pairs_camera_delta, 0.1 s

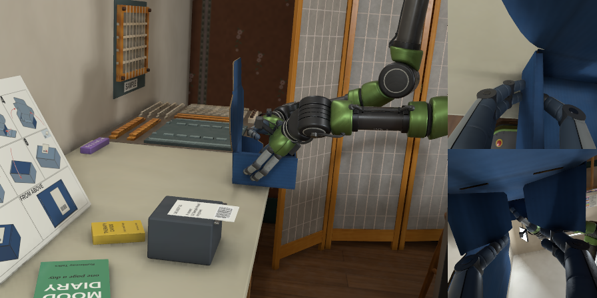R 125 -37 1519, -10 31 -94, 99 -1 -11, 53, tips 0 -32 147, 12 38 150, -12 38 147. L 68 58 1330, -63 69 37, 13 -37 92, 4, tips 0 18 142, 12 -2 144, -12 -4 145. Base. Camera 1209, 6 -97 -24

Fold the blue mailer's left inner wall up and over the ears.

R: position x=+0 y=+5 z=+1 rotation rx=+0.2 ry=+0.0 rz=+0.2 grip=-1 thumb thumb_x=+0 thumb_y=-1 thumb_z=+0 index index_x=+0 index_y=-3 index_z=+0 middle middle_x=+0 middle_y=+0 middle_z=+0 | L: position x=+1 y=+3 z=+4 rotation rx=-5.2 ry=-0.5 rz=+0.8 grip=-4 thumb thumb_x=+0 thumb_y=-20 thumb_z=-9 index index_x=+0 index_y=+22 index_z=-13 middle middle_x=+0 middle_y=+25 middle_z=-15 | base forward=+0 left=+0 turn_left=+0.0
